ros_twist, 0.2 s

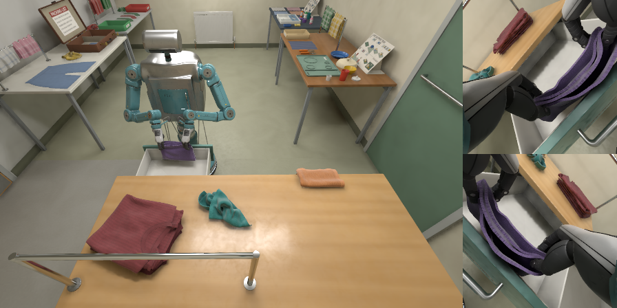R 383 -77 796, -6 -1 -100, 99 15 -6, 4, tips 16 35 124, 20 54 124, 4 55 124. L 385 90 797, -7 1 -100, -98 16 7, 8, tips 15 -32 125, 21 -56 125, 4 -55 124. Base. Camera 1420 388 1793, -70 0 -72, 1 100 -1

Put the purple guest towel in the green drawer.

right_twist: {linear: {x: 0.010, y: -0.004, z: -0.089}, angular: {x: -0.04, y: 0.19, z: -0.02}}
right_gripper: {position: 0.000}
right_thumb: {thumb_x: 0.000, thumb_y: 0.000, thumb_z: 0.000}
right_index: {index_x: 0.000, index_y: 0.000, index_z: 0.000}
right_middle: {middle_x: 0.000, middle_y: 0.000, middle_z: 0.000}
left_twist: {linear: {x: 0.012, y: 0.001, z: -0.094}, angular: {x: 0.04, y: 0.16, z: 0.00}}
left_gripper: {position: 0.000}
left_thumb: {thumb_x: 0.000, thumb_y: 0.000, thumb_z: 0.000}
left_index: {index_x: 0.000, index_y: 0.000, index_z: 0.000}
left_middle: {middle_x: 0.000, middle_y: 0.000, middle_z: 0.000}
cmd_vel: {linear: {x: 0.000, y: 0.000}, angular: {z: 0.00}}
